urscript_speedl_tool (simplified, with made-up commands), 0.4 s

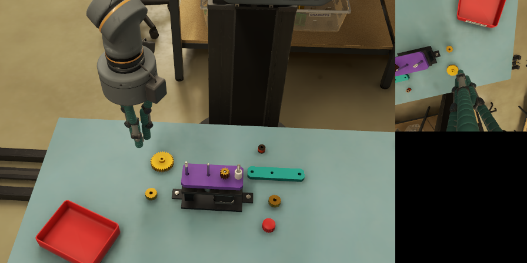R -132 744 628, 0 100 0, -90 0 -44, 13. Base. Camera 857, -2 76 65, 100 2 0

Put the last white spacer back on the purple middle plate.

speedl(in_tool([0.167, -0.094, -0.072, 0.00, 0.00, 0.00]), a=5)
rq_move(236)
set_base([0.000, 0.000, 0.000])
